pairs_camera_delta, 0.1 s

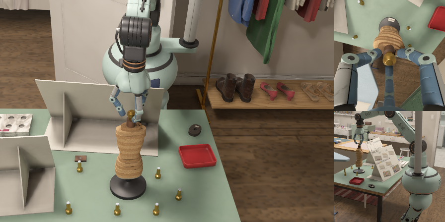R -100 5 1160, -9 81 58, 99 13 -3, 35, tips 0 -26 147, 22 13 146, -22 12 146. Base. Camera 991, 9 -81 -58

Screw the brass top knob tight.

position x=+0 y=+0 z=+0 rotation rx=+2.2 ry=-21.2 rz=-15.3 grip=+1 thumb thumb_x=+0 thumb_y=+0 thumb_z=+0 index index_x=+0 index_y=-1 index_z=+0 middle middle_x=+0 middle_y=+0 middle_z=+0
